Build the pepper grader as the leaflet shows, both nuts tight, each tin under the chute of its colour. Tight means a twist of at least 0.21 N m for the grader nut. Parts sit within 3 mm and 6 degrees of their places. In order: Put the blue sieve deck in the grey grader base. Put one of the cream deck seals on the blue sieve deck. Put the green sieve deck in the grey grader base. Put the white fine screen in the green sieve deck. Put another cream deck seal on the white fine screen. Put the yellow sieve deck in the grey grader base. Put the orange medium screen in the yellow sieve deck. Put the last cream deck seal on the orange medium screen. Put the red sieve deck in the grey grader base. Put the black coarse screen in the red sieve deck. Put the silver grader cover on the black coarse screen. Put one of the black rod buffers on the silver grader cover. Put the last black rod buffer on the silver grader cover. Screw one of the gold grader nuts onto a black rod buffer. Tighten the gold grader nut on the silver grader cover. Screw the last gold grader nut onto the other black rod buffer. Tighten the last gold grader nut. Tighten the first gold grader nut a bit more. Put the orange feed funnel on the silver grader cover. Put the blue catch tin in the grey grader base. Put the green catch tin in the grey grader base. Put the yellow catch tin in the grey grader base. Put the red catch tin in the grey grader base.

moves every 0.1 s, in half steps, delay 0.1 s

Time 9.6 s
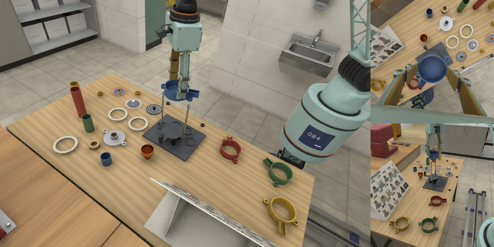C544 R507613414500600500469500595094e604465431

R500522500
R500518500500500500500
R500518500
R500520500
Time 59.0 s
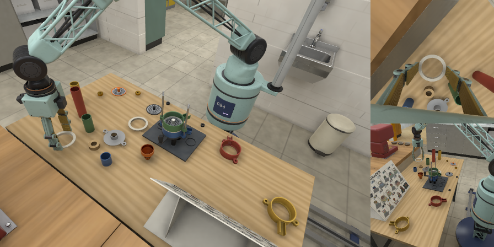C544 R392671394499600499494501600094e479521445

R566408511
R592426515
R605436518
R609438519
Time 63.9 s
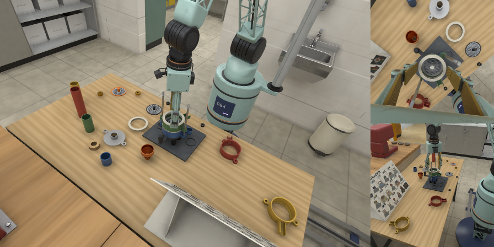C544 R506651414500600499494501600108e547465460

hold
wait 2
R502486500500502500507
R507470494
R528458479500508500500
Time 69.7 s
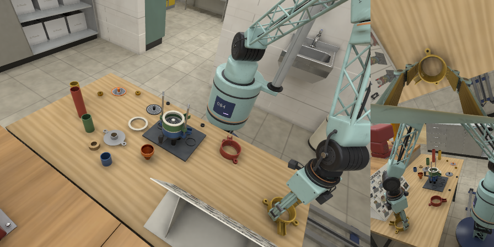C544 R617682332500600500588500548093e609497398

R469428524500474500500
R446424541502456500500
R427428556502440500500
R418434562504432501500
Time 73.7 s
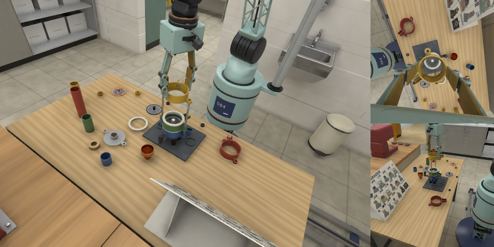C544 R506617414500600500418500442093e565454480

R500520502
R500530502
R500546500
R500568500
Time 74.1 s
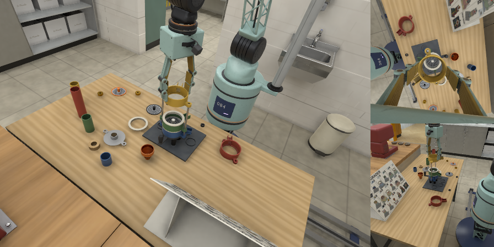C544 R506623415500600500418500442093e562456476

R500582500
R500580500
R502564501
R500542500500502502500
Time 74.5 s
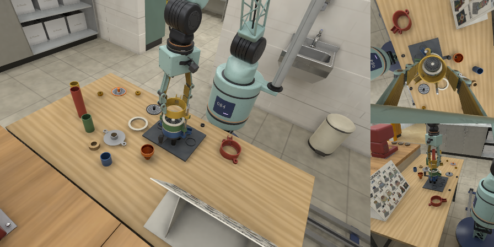C544 R506640415501600500418501442093e552461466

R500526500
R502516501
R500510500
R500502500
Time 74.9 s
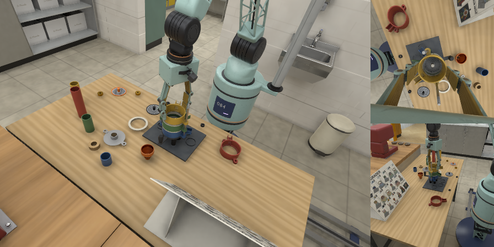C544 R506645415500600500418500443093e550463463

R500500500
hold
hold
R500500500500500498514
hold
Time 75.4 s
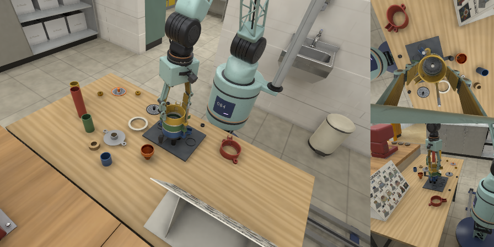C544 R506646415500600500418500443093e550463463

hold
hold
hold
hold
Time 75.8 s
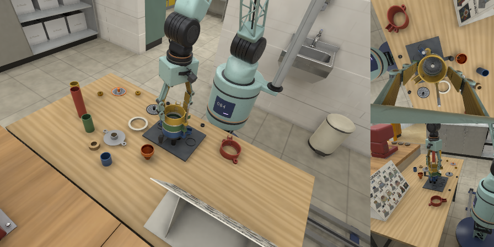C544 R506646415501600500418501443107e550463463

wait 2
R500490500
R500476500
R500456500
R500446500
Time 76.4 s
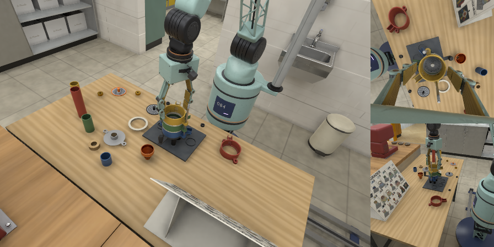C544 R506641414500600500418500443107e553461466

R500454500
R500470500
R500486498
hold
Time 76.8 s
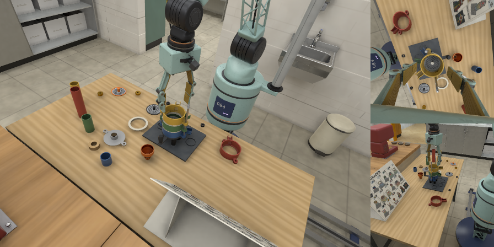C544 R506633415500600500418500443107e557458471

R500502500
hold
hold
B500494500
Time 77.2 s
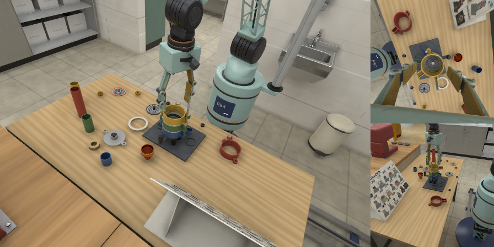C544 R506633415501600500418501443107e557458471

B500482500
B500468500
B501456500
B501448501
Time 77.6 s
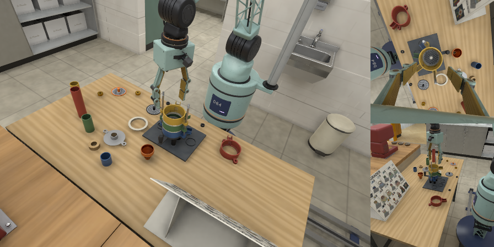C544 R496633421500600500418500443107e547458477

B500443501
B500441501
B500443501
B500447500
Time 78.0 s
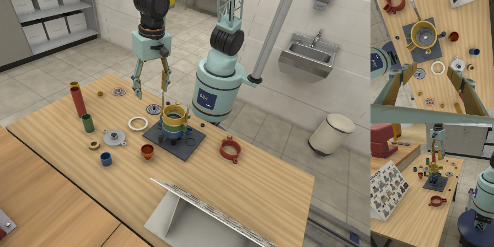C544 R475633434501600500418501443107e526458490

B501454500
B501464500
B500476501
B499489500
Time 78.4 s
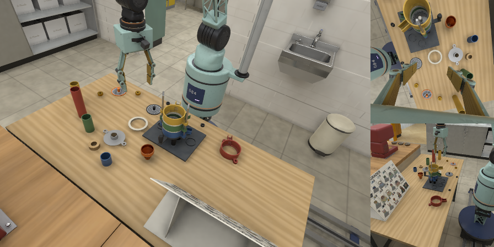C544 R461633443501600500418501443107e512458499

hold
hold
hold
hold
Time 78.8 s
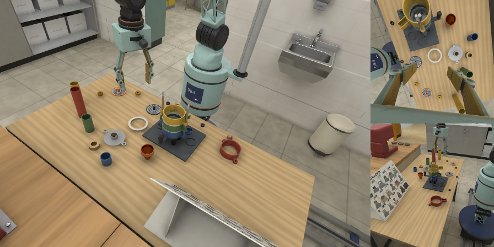C544 R461633443501600500418501443107e512458499

hold
R493506512500500500460
R484514526500500500460
R467528551500500500460
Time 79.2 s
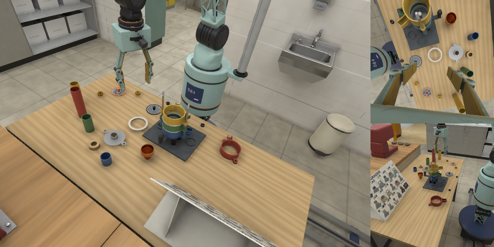C544 R460635446501600500418501443101e510459500

R455538570500500500460
R443546588500500500460
R439550597500500502463
R436554601
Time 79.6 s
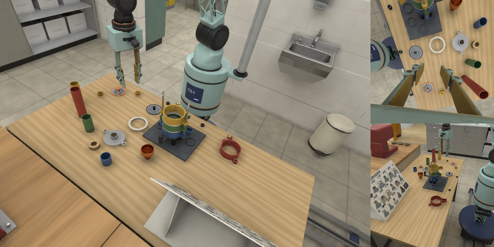C544 R448644463502600499418501442044e498461503

R436554603
R436554601
R437552599
R440552596
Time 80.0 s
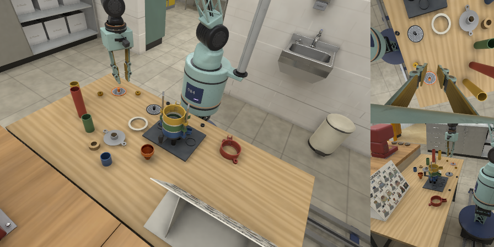C544 R434656484502600498418501442036e481467510

R446552587
R460548565
R475542543
R487534524
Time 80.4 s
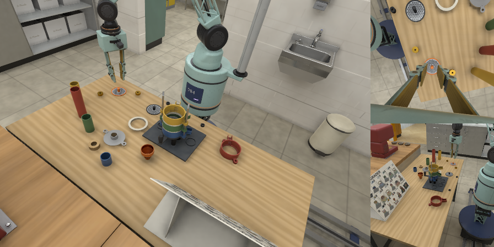C544 R425666499502600498418501443036e467473515

R493526512
R497514503
R498508500
R500504500
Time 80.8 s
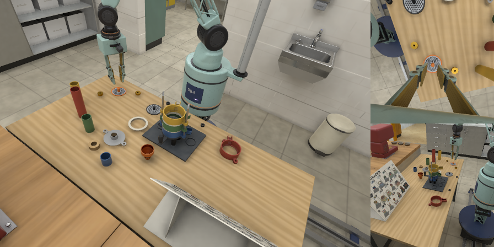C544 R424670500501600500418501442036e464476514

hold
hold
hold
R500516500
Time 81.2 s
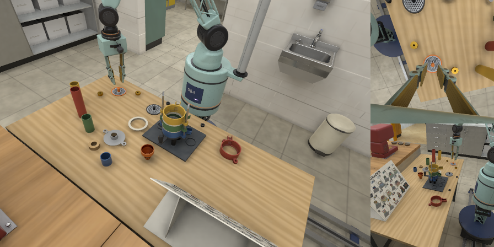C544 R424670500501600500418500442036e464476514

R500534498
R498550499
R500554500
R500546500
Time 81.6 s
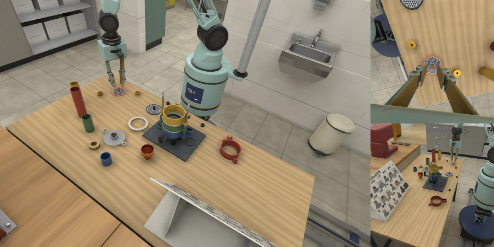C544 R424680500501600500418501443036e455482511

R500530500
R500516500
R500510500
hold
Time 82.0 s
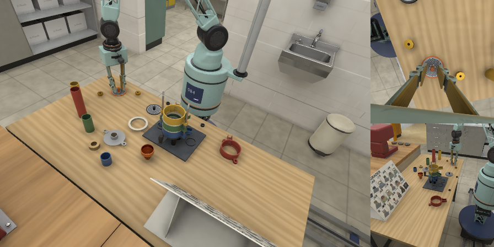C544 R424685500501600500418501443036e451486509

hold
R500500500
hold
hold
R500500500500500500471
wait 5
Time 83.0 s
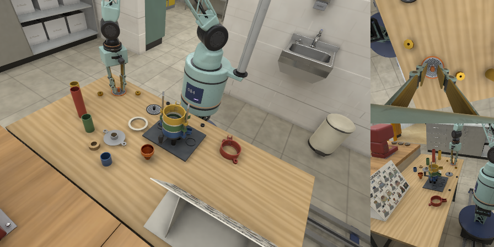C544 R424685500501600500418500443033e451486509

hold
hold
hold
hold
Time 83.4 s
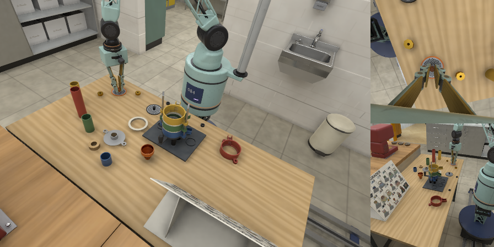C544 R424685500501600500418500443014e451486509

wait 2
R500486500
R503470497
R511442487
R521422477
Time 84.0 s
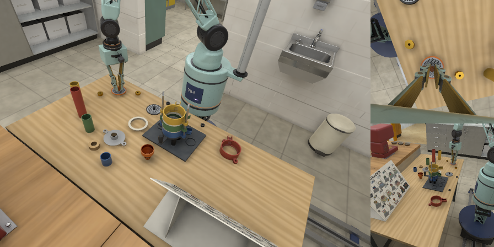C544 R424680499500600500418500443014e457481510

R539412458
R554416440
R565422429
R569426428
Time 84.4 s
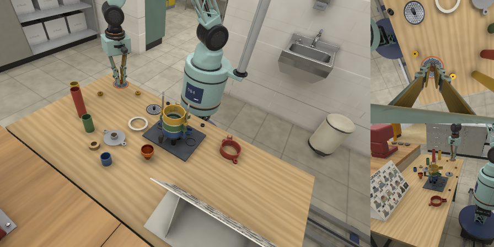C544 R433662489499600501418499443014e480468508

R571428426
R570428424
R570428424
R570430424
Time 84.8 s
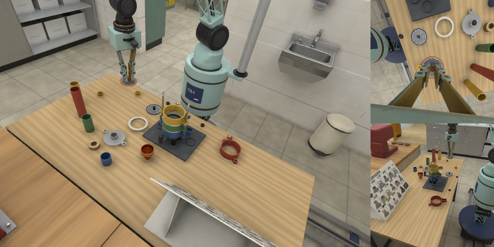C544 R448646474498600501418499443014e502459507

R570428424496500493500
R570428424
R571430426
R571430426
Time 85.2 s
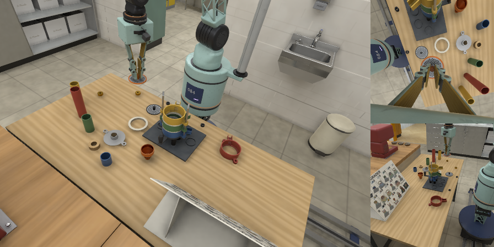C544 R463630458498600501418499443014e519454510

R570430424
R572432421
R575438419
R577448418
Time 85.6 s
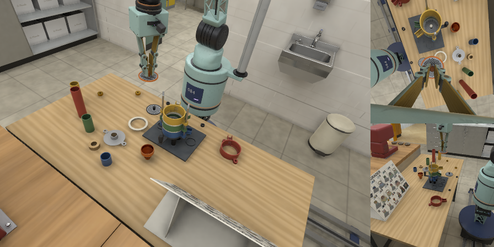C544 R479615442498600501418499443014e531451513

R582470413
R585494408
R582518411
R574536421
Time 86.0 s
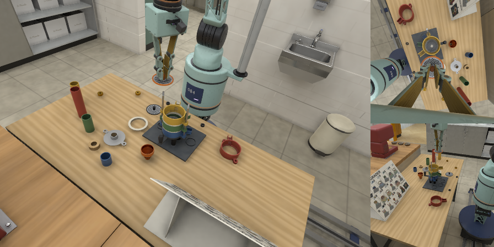C544 R496610424498600502418500443014e535453505

R551566445
R527588473
R508584492
R502562500
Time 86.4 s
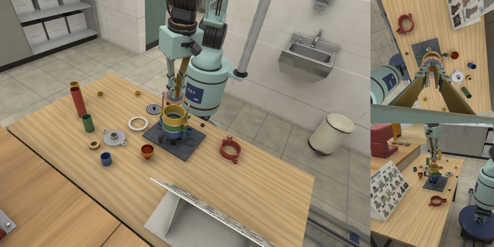C544 R506625414500600502418501443014e532457491

R500540500
R500526500
R500518500500500500500
R500510500
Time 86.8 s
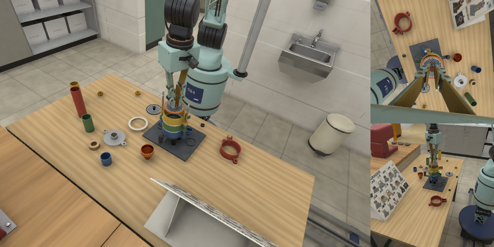C544 R506633414501600500418501443014e530459486

R500504500
hold
hold
R502510500
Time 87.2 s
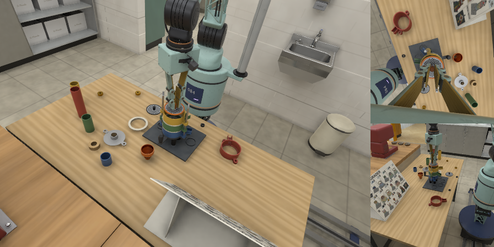C544 R506634414501600500418501443014e530459486

R504520501
R504528499
R502528501
R500530500
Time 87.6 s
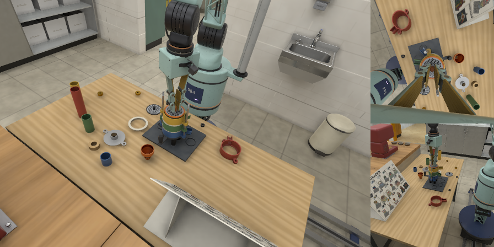C544 R506639414501600500418501443014e529461482

R500530500
R500526500
R500522500
R500516502
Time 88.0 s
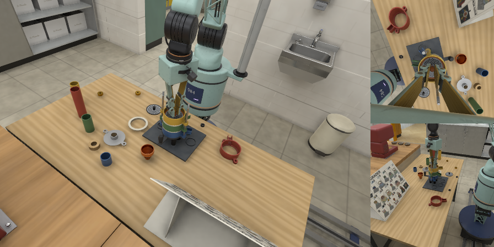C544 R506645414501600500418501443014e527463477

R500510500
hold
hold
hold
R500502500500500500515
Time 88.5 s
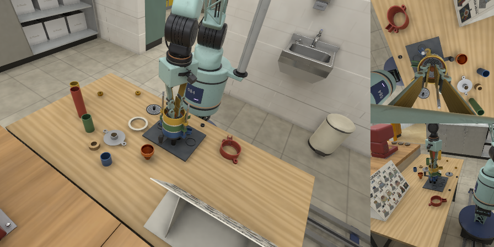C544 R506646414501600500418501443014e527464476

hold
hold
hold
hold
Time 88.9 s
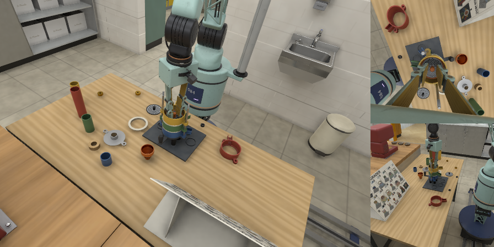C544 R506647414501600500418501443029e527464476

hold
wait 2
R500484500
R498466499
R486438495
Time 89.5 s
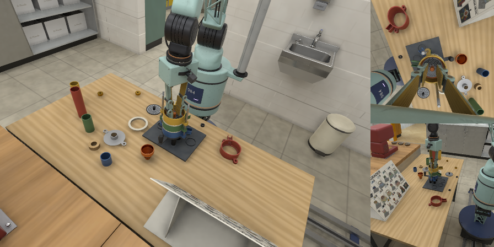C544 R506643414501600500418501443029e528462479

R470428485
R433450469
R397492456
R379528467
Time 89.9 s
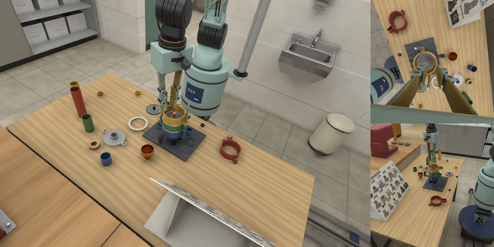C544 R493633408502600500418501443029e524462482

R388546494
R405568522
R423590547
R441594571
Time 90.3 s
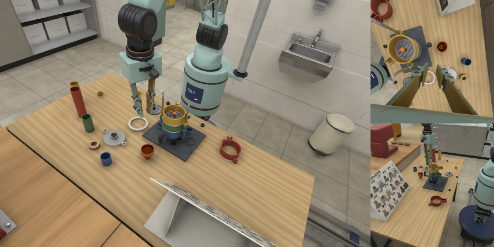C544 R472647411504600501418503443029e508470473

R452588583
R466580590499500506500
R476572588
R485560567
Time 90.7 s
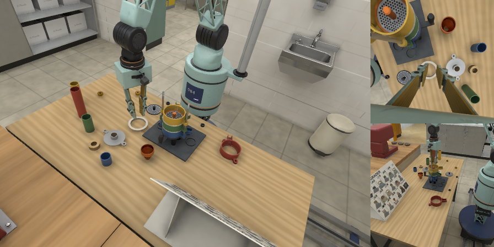C544 R464664429502600499418502443029e495475472

R492550543
R497540521
R498528511
R501518506
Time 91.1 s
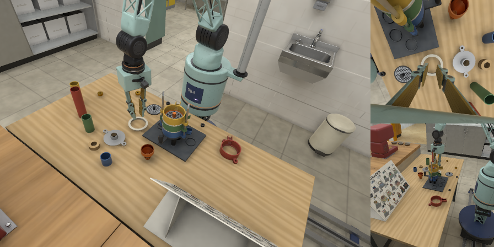C544 R463673435501600500418501443029e489479469

R500510502
R500504500500500502500
R500502500
hold
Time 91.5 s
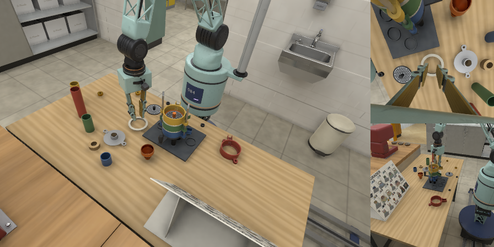C544 R463674436500600500418500443029e489480468

hold
R500504500500500500540
R500510500500500500540
R500512500500500500540
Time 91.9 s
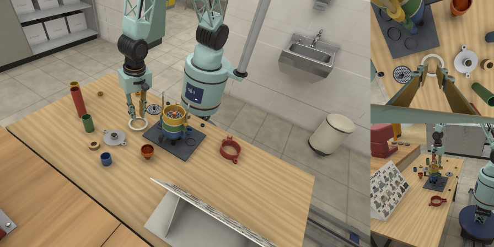C544 R463675436500600500418500443042e489480467

R498512500500500500540
R498512500500500500540
R500514500500500500540
R500512500500500500529
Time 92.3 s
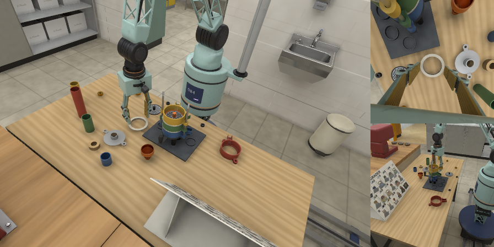C544 R463678436501600500418501443100e487482465

R500514500
R500518500
R500524500
R500524500
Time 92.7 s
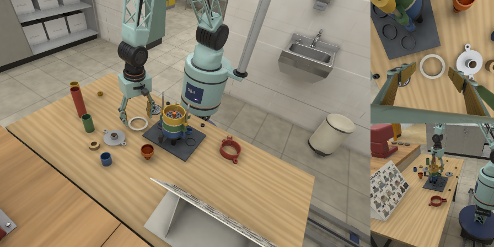C544 R463682436501600500418501443114e485485463

R500522500
R500514500
R500510500
R500504500
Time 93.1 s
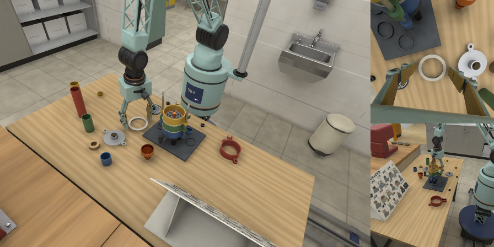C544 R463686436501600500418501443114e483488460

hold
hold
hold
R500500500500500500472
hold
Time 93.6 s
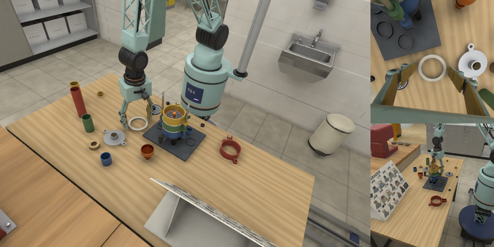C544 R463686436501600500418501443114e483488460

hold
hold
hold
hold
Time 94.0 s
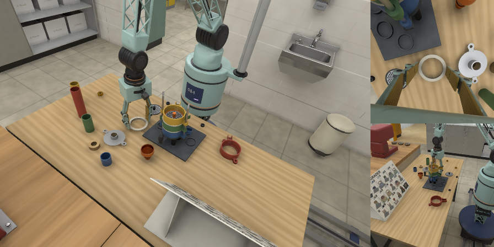C544 R463686436501600500418501443095e483488460

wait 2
R500488500
R500470500
R500440500
R500414500
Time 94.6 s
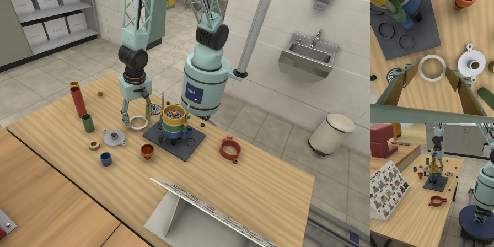C544 R463681436500600500418500443095e486483465

R504392499
R507382496
R513378493
R518378490
